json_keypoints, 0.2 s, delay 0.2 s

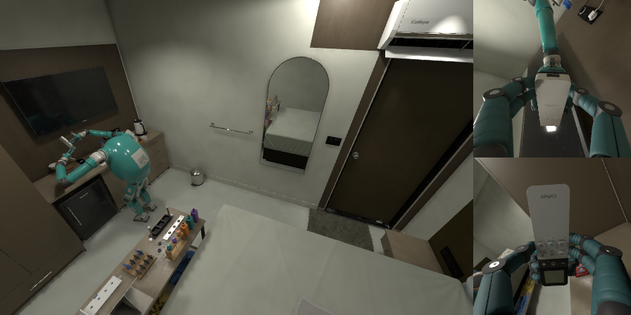R 545 75 368, 0 100 -4, 81 -2 -59, 48, tips 0 -33 146, 12 32 147, -12 32 146. L 507 91 315, 18 -94 28, 82 -1 -57, 44, tips 0 31 145, 12 -30 146, -12 -30 146. Base. Camera -1501 1485 1414, 12 -81 -57, -99 -16 2
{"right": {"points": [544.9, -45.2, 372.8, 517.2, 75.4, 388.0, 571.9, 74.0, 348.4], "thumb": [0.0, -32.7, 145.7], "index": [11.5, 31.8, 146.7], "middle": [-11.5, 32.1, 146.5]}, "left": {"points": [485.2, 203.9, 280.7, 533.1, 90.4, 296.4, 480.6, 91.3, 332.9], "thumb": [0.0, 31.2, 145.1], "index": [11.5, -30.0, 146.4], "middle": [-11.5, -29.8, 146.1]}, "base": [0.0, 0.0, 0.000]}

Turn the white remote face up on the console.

{"right": {"points": [544.8, -45.3, 372.9, 524.6, 75.1, 382.6, 564.1, 74.1, 354.0], "thumb": [0.0, -4.1, 135.7], "index": [11.5, 8.8, 140.1], "middle": [-11.5, 9.0, 140.0]}, "left": {"points": [485.2, 203.8, 280.8, 527.0, 90.5, 300.9, 486.8, 91.1, 328.8], "thumb": [0.0, 7.7, 137.5], "index": [11.5, -11.8, 142.1], "middle": [-11.5, -12.3, 141.1]}}
